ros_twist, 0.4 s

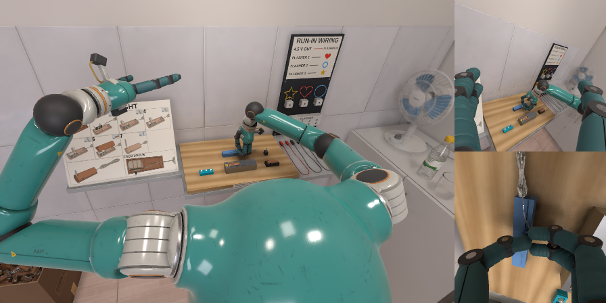R 624 -112 46, 20 12 -97, -96 -18 -22, 0, tips 0 -7 129, 12 6 130, -12 6 130. L 389 220 487, 76 -65 -7, -61 -74 29, 126, tips 0 75 145, 12 -74 147, -12 -74 147. Base. Camera -226 194 731, 76 -22 -61, -24 -97 5

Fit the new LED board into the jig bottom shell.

right_twist: {linear: {x: -0.004, y: 0.001, z: 0.046}, angular: {x: -0.04, y: 0.06, z: -0.04}}
right_gripper: {position: 0.000}
right_thumb: {thumb_x: 0.000, thumb_y: 0.000, thumb_z: 0.000}
right_index: {index_x: 0.000, index_y: 0.000, index_z: 0.000}
right_middle: {middle_x: 0.000, middle_y: 0.000, middle_z: 0.000}
left_twist: {linear: {x: 0.000, y: 0.000, z: 0.000}, angular: {x: 0.00, y: 0.00, z: 0.00}}
left_gripper: {position: 0.126}
left_thumb: {thumb_x: 0.000, thumb_y: 0.000, thumb_z: 0.000}
left_index: {index_x: 0.000, index_y: 0.000, index_z: 0.000}
left_middle: {middle_x: 0.000, middle_y: 0.000, middle_z: 0.000}
cmd_vel: {linear: {x: 0.000, y: 0.000}, angular: {z: 0.000}}
